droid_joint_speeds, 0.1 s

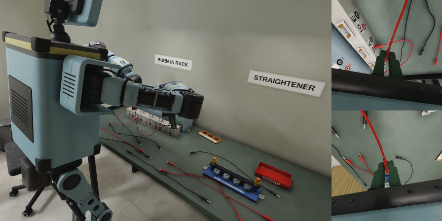R joints 85 49 -88 108 -112 99 -34, 431 -301 156, 2 -31 -95, 100 5 0, 10. L joints 111 6 -121 94 -93 72 -34, 451 47 154, 20 23 -95, -85 53 -5, 10. Torso joints 509. Base. Camera -321 -797 641, 73 55 -40, 62 -78 7

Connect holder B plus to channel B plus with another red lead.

[0.07, -0.40, -0.04, 0.03, -0.07, 0.04, -0.31, 1.00, 0.06, 0.20, 0.00, 0.06, -0.09, -0.15, -0.57, 1.00, 0.000, 0.000, 0.000, 0.00]
